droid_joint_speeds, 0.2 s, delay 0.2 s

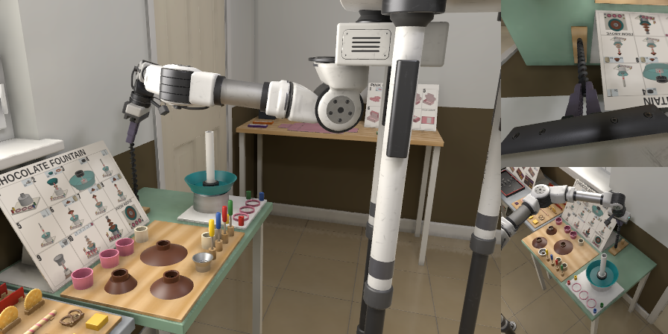R joints -16 97 92 71 101 83 111, 902 -198 264, 33 7 -94, -22 98 0, 7. Torso joints 674. Base. Camera 176 947 562, 26 -92 -29, -96 -27 0

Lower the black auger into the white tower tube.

[-0.01, 0.09, -0.08, 0.01, -0.08, 0.07, 0.12, 1.00, 0.000, 0.000, 0.000, 0.00]
